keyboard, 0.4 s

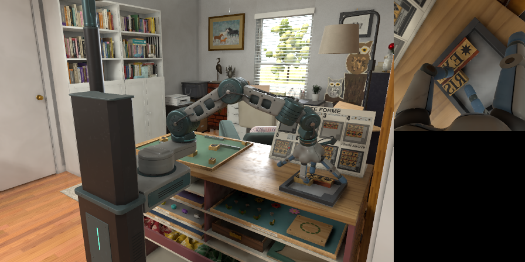R 444 453 1004, 22 94 26, -62 34 -71, 41, tips 0 -30 157, 124 0 138, 0 30 157, -124 0 139. Base. Camera 500, 0 26 97, 100 1 0

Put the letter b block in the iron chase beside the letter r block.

> a17 r41 w11 k4 q9 j3 z3 thumb 0 -2 0 middle 0 2 0
